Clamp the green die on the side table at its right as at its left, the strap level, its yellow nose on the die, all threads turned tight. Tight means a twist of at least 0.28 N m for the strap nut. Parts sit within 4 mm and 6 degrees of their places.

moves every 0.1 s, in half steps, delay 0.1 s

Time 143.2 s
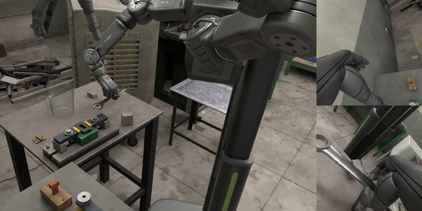C532 R460664521500600498586499448006t514526590i515551591m505537553r492535547l482535543e488573557 L463543375500600500599500483081t513510603i518411604m503410605r489410602l476412586e554522350

R503526495
R503526499
R502518501
hold
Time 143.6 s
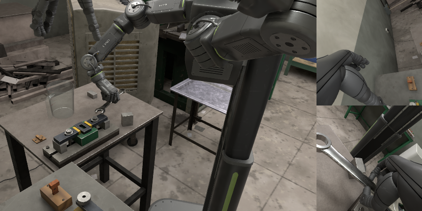C532 R460668518500600498592499461006t514526590i515551591m505537553r492535547l482535543e487577552 L463543375500600500599500483081t513510603i518411604m503410605r489410602l476412586e554522350

hold
hold
hold
hold
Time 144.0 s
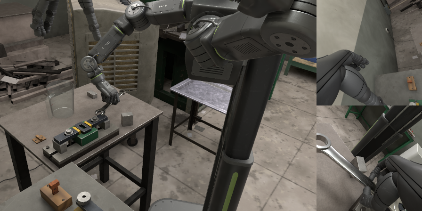C532 R460669518500600498592499461006t514526590i515551591m505537553r492535547l482535543e487578551 L463543375500600500599500483081t513510603i518411604m503410605r489410602l476412586e554522350

hold
R503498504
hold
hold
